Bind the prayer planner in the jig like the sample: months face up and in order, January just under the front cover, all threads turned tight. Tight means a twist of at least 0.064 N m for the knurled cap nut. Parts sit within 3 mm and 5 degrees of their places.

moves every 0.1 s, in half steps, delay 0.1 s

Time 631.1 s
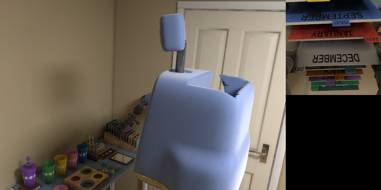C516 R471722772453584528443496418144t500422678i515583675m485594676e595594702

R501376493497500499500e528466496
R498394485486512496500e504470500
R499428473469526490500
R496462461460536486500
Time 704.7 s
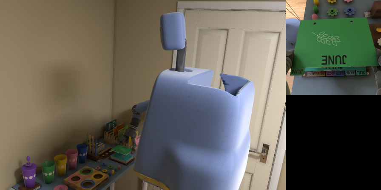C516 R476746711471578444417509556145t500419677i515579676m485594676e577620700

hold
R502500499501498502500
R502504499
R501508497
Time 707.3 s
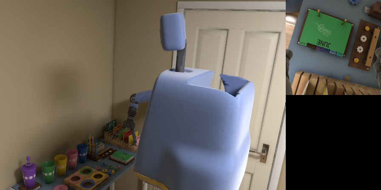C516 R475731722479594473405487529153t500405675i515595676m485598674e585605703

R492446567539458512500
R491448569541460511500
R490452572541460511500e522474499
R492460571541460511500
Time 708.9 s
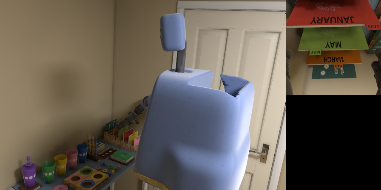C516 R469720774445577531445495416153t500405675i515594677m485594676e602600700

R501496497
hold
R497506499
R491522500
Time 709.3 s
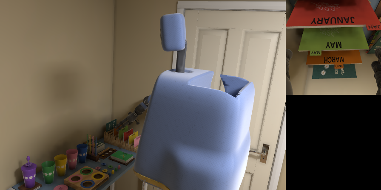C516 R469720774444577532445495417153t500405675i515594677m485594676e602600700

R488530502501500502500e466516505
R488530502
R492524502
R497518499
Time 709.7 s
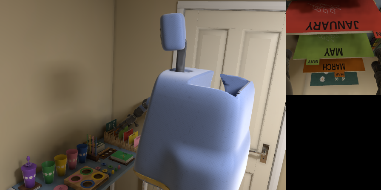C516 R466726775444576532445494417153t500405675i515594677m485594676e597603701

R501508497
hold
R501496497
hold
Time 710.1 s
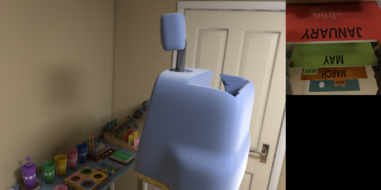C516 R466730775444576532445494417153t500405675i515594677m485594676e596604701

hold
hold
hold
hold
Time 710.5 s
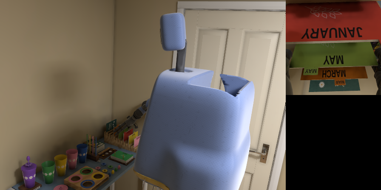C516 R466730775444576532445494417153t500405675i515594677m485594676e596604701

hold
hold
hold
hold
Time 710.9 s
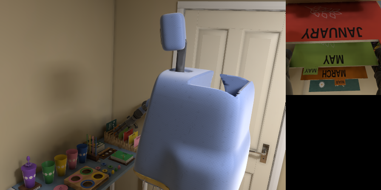C516 R466729775444576532445494417153t500405675i515594677m485594676e596604701

Rt500498499i500497501
Rt500498498i500496500
hold
Rt500502500i500496500
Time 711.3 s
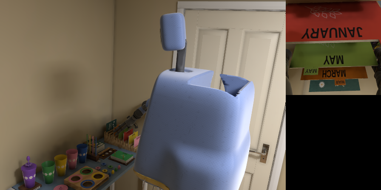C516 R466729775444576532445494417153t500404674i515591677m485594676e596604701

Rt500505501i500494501
Rt500506501i500493501
Rt500505501i500493501
Rt500506502i500493501
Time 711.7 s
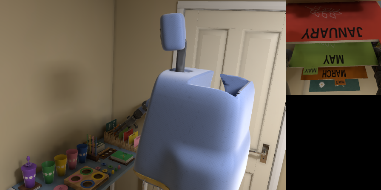C516 R466729775444576532445494417153t500408674i515584678m485594676e596604701

Rt500506502i500493501
Rt500505501i500493500
Ri500492500
Ri500491501
Rt500503500i500487501
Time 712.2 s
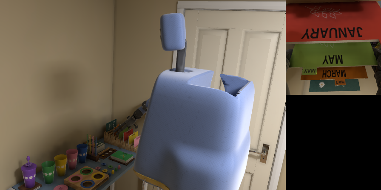C516 R466730775444576532445494417150t500413675i515578677m485594676e596604701

Rt500505501i500484502
R501496497t500507501i500482502
Rt500511503i500480502
hold
R501492497
R501478497t500510504i500495502
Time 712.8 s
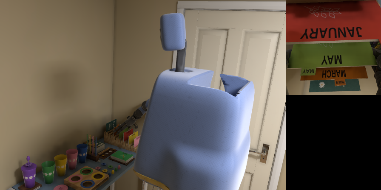C516 R465730775444576532445494417148t500413674i515574677m485594676e595604701

R501456497t500516505i500492502
R502426496t500522506i500488503
R502402495t500522505i500480503
R498386492495502498500i500480503
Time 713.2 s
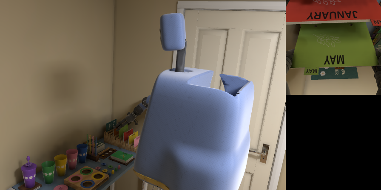C516 R466718775444576532445495417145t500420677i515580676m485594676e599601701

R498386488489506497500t500516503i500480504
R499418478477518492500e491472505
R498460464463530487500
R498486453454536485500
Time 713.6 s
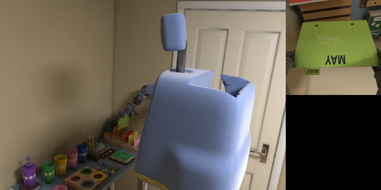C516 R466700773448580529439489422144t500422677i515581676m485594676e604594700

R503500445453538483500
R508510438453538483500
R511516430454538485500
R512526424453538483500
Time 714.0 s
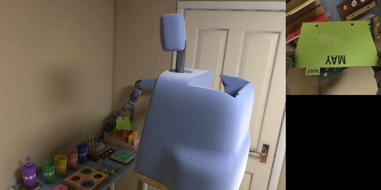C516 R467700759464593510416473453144t500422677i515582676m485594676e594593703

R513534421452538484500
R512540420453538486500
R515546418452538484500
R515552418452538484500
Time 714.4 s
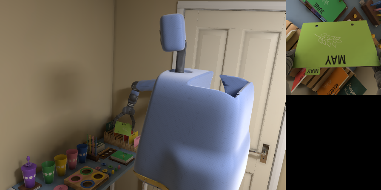C516 R470709742473595486405472489144t500422677i515582676m485594676e587596704

R515556420453538486500
R515558425453538486500
R515560429453536486500e465544495
R514564435453536486500
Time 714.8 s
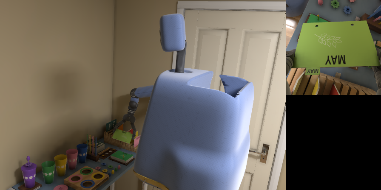C516 R473721725475589461404485525144t500422677i515582676m485594676e582604703

R514564444455538486500
R512568452461532488500
R511566462470524492500
R505556472484514495500
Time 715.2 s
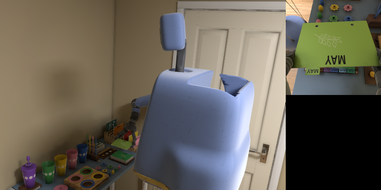C516 R475736714471576441414506550144t500422677i515582676m485594676e578615701

R505538485
R502518492
hold
hold
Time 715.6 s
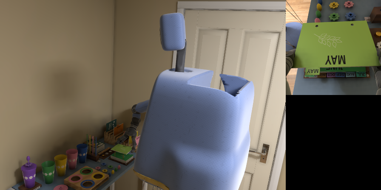C516 R476744711470573439416510554144t500422677i515582676m485594676e576622700

hold
R501502497
R501506497501502502500
R502508495
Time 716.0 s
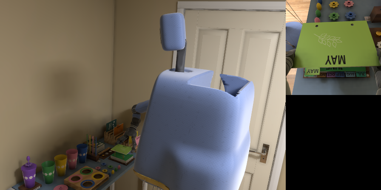C516 R476745711469573439416509554144t500422677i515582676m485594676e576622700

R504508495503502501500
R502512496
R502512496
R500510496503500498500
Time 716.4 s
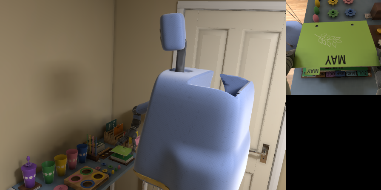C516 R476747711468574441417508555144t500422677i515582676m485594676e577623699

R501508497509500495500
R500508496510500494500
R500506496510500494500
R501502497
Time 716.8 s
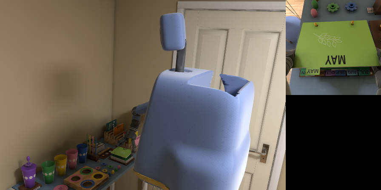C516 R476750711470577444417508555144t500422678i515582676m485594676e577624699

hold
hold
hold
Rt500498500i500489503
Rt500501500i500500501
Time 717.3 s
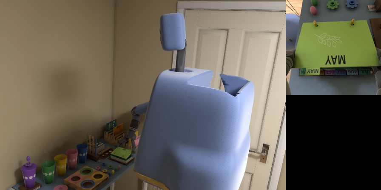C516 R476751711472579446417508555144t500422677i515582676m485594676e577623699

Rt500500501i500502500m500502499
R501494497t500500501i500503500m500503498
R501476497t500498501i500502500m500505497
R502456499503498501500t500491500i500509501m500508495e506474506
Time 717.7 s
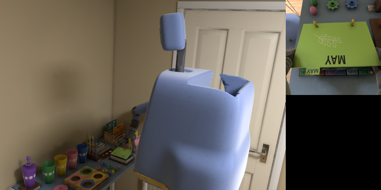C516 R476750711472579446417508555151t500418677i515586676m485596675e577623699

R505440509515486505500t500490498i500510500m500505497
R508434518527474508500t500491498i500506500m500501500
R510436526535466510500t500495498i500500501m500496502
R512444533541462511500i500498501m500494504
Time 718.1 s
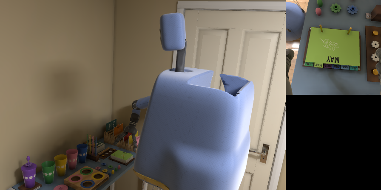C516 R477738715475585455410497544153t500407676i515596676m485601672e582615701

R513450539542462513500m500494503
R516454544542462513500i500499500
R519456549541462511500m500497501
R519458549541462511500m500499501
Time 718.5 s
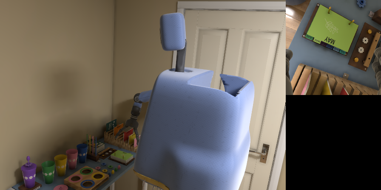C516 R480728725476594476403479512153t500405675i515593677m485594676e591605702

R518462552544462512500
R521468553544462512500
R521472553542462513500
R521476553542462513500
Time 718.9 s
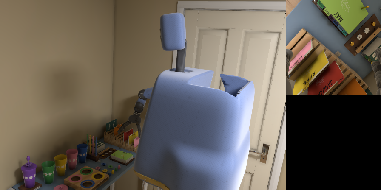C516 R484722737473596497406473479153t500405675i515594676m485594676e602599700

R521482553542462513500
R520488548542462513500
R518494545543462515500
R517502541543462515500
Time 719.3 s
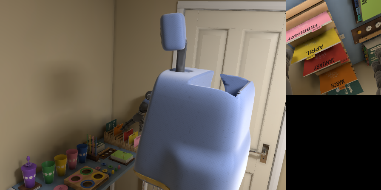C516 R489718751461590519422478441153t500405675i515594676m485594676e614595697

R519512538541462516500
R516522532538466515500
R512530521527478510500
R506534510513490506500
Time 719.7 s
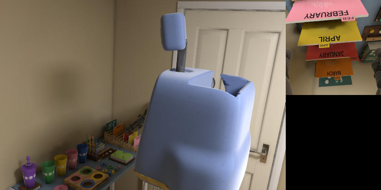C516 R492722759446579531443493418153t500405675i515594676m485594677e622594694

R502522503
hold
hold
hold
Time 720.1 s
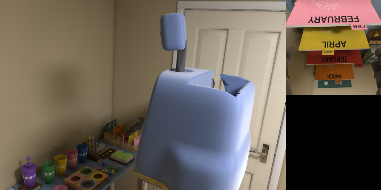C516 R492726761444577532445495416153t500405675i515594676m485594677e622596694

R495512498
R487530501e469516511
R488534502
R490528503
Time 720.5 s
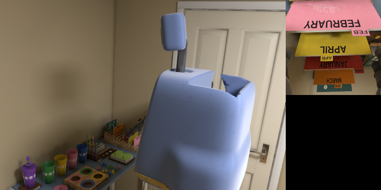C516 R490730761444577532445494417153t500405675i515594676m485594677e619597695

R497522499
R498512497
R500506496
R501500497
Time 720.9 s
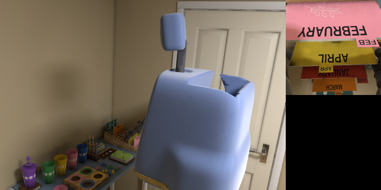C516 R489735762444577532445494417153t500405675i515594676m485594677e615600696

hold
hold
Rt500503501i500495501
Rt500501499i500496501
Ri500496501
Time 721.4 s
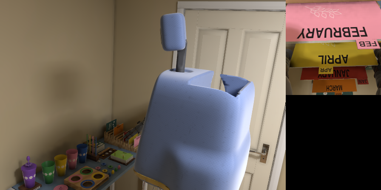C516 R489736762444577532445495417153t500406675i515592677m485594677e615600696

Rt500501499i500495500
Rt500504501
Rt500505501i500495500
Rt500506501i500493501
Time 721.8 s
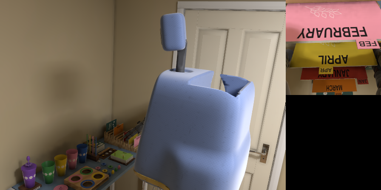C516 R489735762444577532445495417153t500410675i515585678m485594677e615600696

Rt500505501i500493501
Rt500505501i500493501
Ri500492501
Rt500503500i500491501
Rt500503500
R501492497t500504500
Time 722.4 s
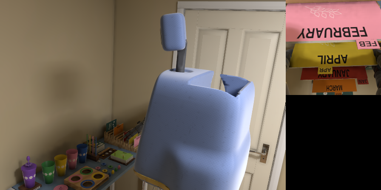C516 R489736762444577532445495417150t500414675i515578678m485594677e615600696

R501476497t500507502
R501456497t500511503
R500428496
R500406496497502499500
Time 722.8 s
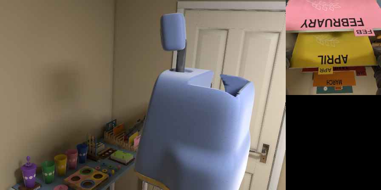C516 R489731762444576532445495417148t500416675i515578677m485594677e617598696

R497394490489508497500
R493396483480516493500
R488420475468526488500
R486450467458532487500
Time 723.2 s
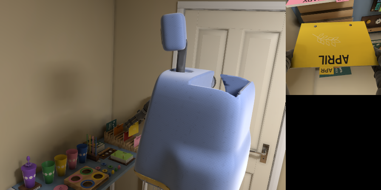C516 R489710760448580530440490421147t500418676i515580677m485594677e623592694

R484472461454536485500t500500501
R485486453453536483500t500503502
R484496447453536483500t500506502e430508523
R483504445454538485500t500511503e426510524
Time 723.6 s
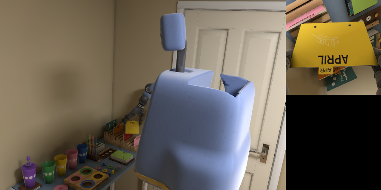C516 R486704751461591513420474446149t500416676i515579677m485594677e615592697

R483510441452538484500t500511503e426518519
R485522437452536484500t500511502
R485534437454536485500
R483540438454536485500
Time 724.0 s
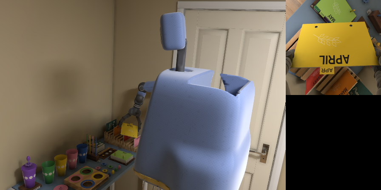C516 R482708737473595487406471485146t500420677i515581676m485594677e602595701

R484542440454536485500
R487548441454536485500
R489554444455536486500
R490556450455536486500
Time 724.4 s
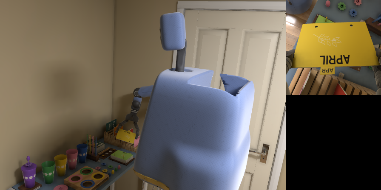C516 R479719724476589462404483521145t500420676i515582676m485594677e590603702

R490560455454534487500
R493562460456534488500
R495566466466528489500e452560488
R498566471475520493500e456552488
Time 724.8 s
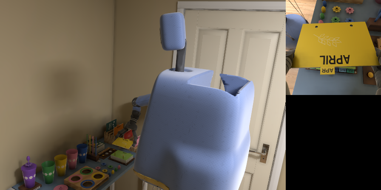C516 R477733714471575441412504548145t500420676i515582676m485594677e580615701

R498554480487512498500
R501536490
R502516495
hold
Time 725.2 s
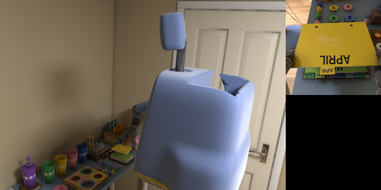C516 R476744711468571437416510554145t500420676i515582676m485594677e575623699

hold
hold
R500504496499502503500
R500510496498502505500
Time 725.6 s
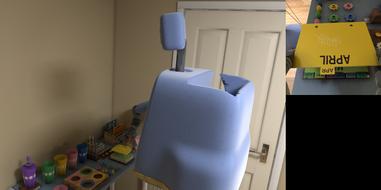C516 R476745711467571437416509554145t500420676i515582676m485594677e575624699

R501506497498502504500
hold
hold
hold
R502500495
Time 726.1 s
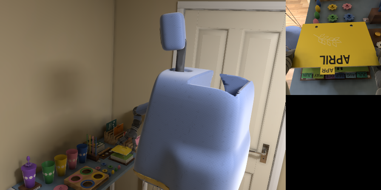C516 R476746711465569437417508555145t500420676i515582676m485594677e575625699

R502504495503500501500
R502508495
R502510495
R502510495505500497500
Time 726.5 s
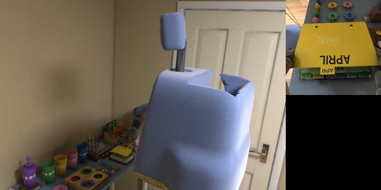C516 R476748711465570437417507555145t500420676i515582676m485594677e575626698

R500508496512500493500
R500506496514500492500
R500504496514500492500
hold
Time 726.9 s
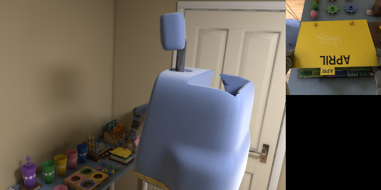C516 R476751711469576443417507555145t500421676i515582676m485594677e577626698

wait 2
Rt500498500i500492502
Rt500499500i500497501
Ri500501500m500501499
R502494496t500500501i500503500m500502499
R502476496t500498501i500504500m500504498
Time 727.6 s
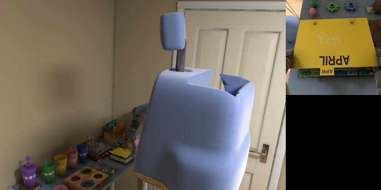C516 R476751711470577445417507555148t500418676i515582676m485594676e577625699

R500452500503498501500t500497501i500504500m500505497
R496424509508492502500t500490499i500510500m500507496
R494408517516486505500t500490498i500508500m500503498
R491410528527474508500i500504500m500498501e504446511
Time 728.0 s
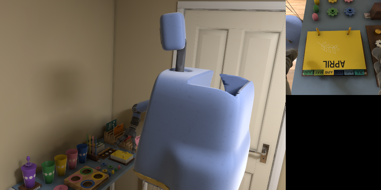C516 R475742712470579446416505553153t500413677i515590676m485599673e581620700

R488422539538464511500t500497499m500495503e496446514
R481432552544462512500m500494504
R482442558543462510500i500499500
R481450564541462511500m500497501
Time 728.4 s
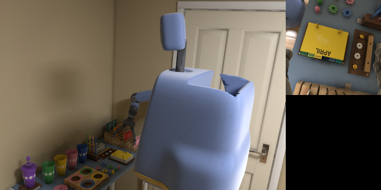C516 R473725722475589462406486531153t500405675i515595676m485596675e584608702

R478458570542462513500
R478466575544462512500
R478472575544462512500
R477478577545462514500
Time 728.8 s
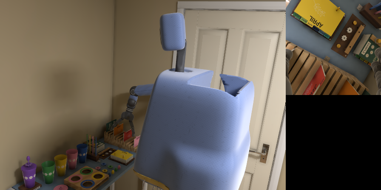C516 R468716738474595484404473496153t500405675i515594676m485593676e584602703

R478484579545462514500
R479490576545464514500e509492500
R480494574545464514500
R482498570545464514500
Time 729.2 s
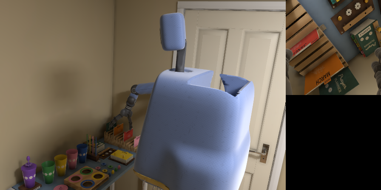C516 R464713755468595504412472463153t500405675i515594676m485593676e585600703

R485502563545462514500
R486504556546462515500
R489508550543464515500
R493512541535472512500
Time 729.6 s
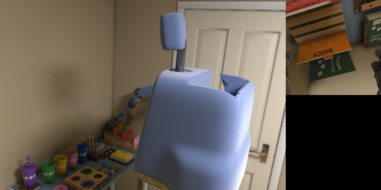C516 R459714772454585524432484428153t500405675i515594676m485593676e590601703

R495514532524482509500
R496508518513490506500
hold
hold
